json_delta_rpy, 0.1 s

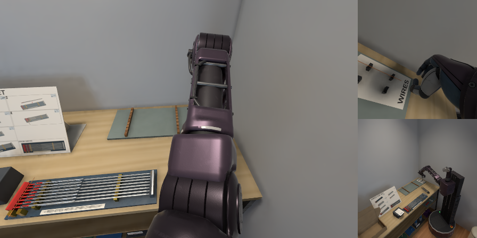R 73 -683 859, 1 -1 -100, -98 -19 -1, 4, tips 15 27 90, 15 52 92, 5 36 62, -8 34 55, -18 33 50. Base. Head -72 42. Camera 75 -83 1330, 23 -70 -67, -95 -31 0

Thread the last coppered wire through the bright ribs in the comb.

{"arm": {"position": {"x": -1.0, "y": -5.2, "z": -6.8}, "rotation": {"roll": 0.3, "pitch": 0.1, "yaw": 0.7}, "grip": 0.06}}
